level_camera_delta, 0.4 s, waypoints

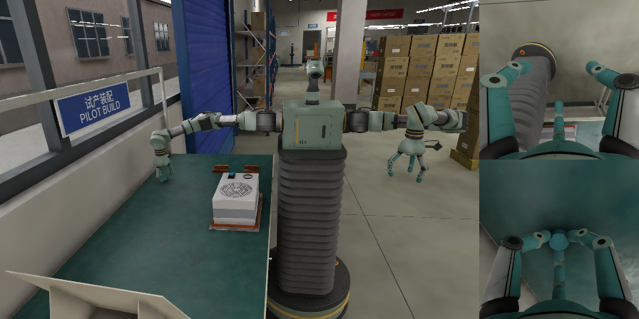R -455 706 1538, 0 100 0, 68 0 -73, 29, tips 0 -23 146, 19 11 146, -19 11 146. L 640 500 1070, 0 100 0, 34 0 -94, 93, tips 0 55 146, 47 -27 146, -47 -27 146. Base. Camera 1545, -1 36 93, 100 3 0

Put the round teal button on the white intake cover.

R518464461500486500485t500513495i484491492m516491492 L500500500500500500499t500499501i500500500m500500500 B500500500
